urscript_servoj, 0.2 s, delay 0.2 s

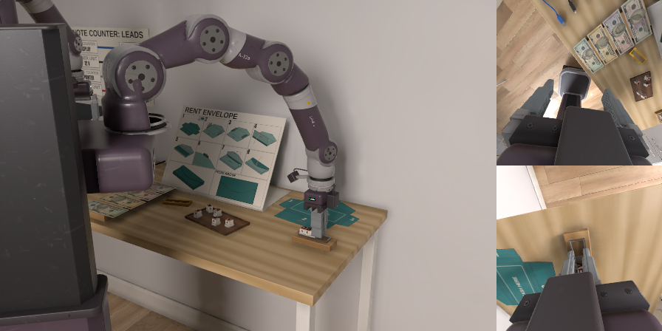R joints 72 68 30 55 -1 26 61, 203 -623 41, 0 -1 -100, -74 67 0, 16. L joints -23 44 3 89 0 44 23, 487 9 290, 0 0 -100, 0 -100 0, 94. Torso joints 824. Base. Camera -897 -263 614, 94 -15 -32, -16 -99 -1
servoj([1.2522, 1.1819, 0.5258, 0.9631, -0.0103, 0.4623, 1.0581]) # right
rq_move(212) # right
servoj([-0.3941, 0.7610, 0.0584, 1.5561, 0.0007, 0.7668, 0.3936]) # left
rq_move(0) # left
set_torso([0.824])
set_base([0.000, 0.000, 0.0000])

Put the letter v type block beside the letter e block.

servoj([1.2497, 1.1968, 0.5217, 0.9524, -0.0095, 0.4627, 1.0604]) # right
rq_move(255) # right
servoj([-0.3951, 0.7636, 0.0574, 1.5526, 0.0002, 0.7693, 0.3950]) # left
set_base([0.000, 0.000, -0.0001])
